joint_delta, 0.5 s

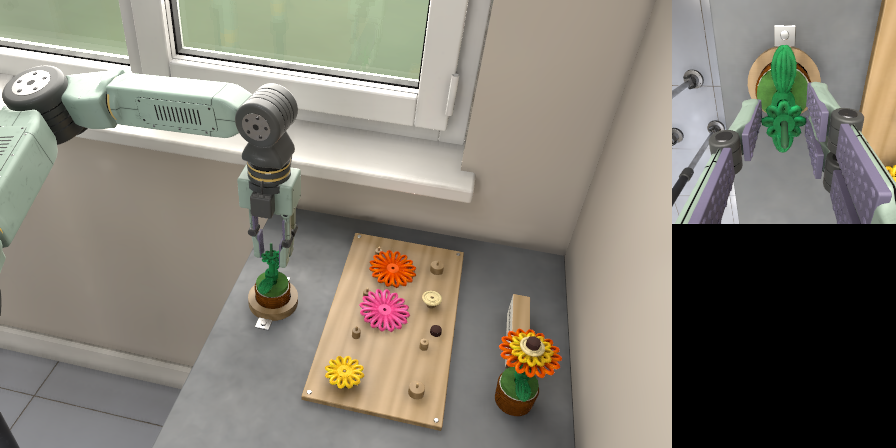R joints -91 100 79 110 77 97 -98, 603 254 118, 1 0 -100, 97 -24 1, 33. Torso joints 565. Base. Camera 664 -531 822, 4 77 -64, 100 -2 4

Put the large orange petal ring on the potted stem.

R500499501500501499500513 B500500500
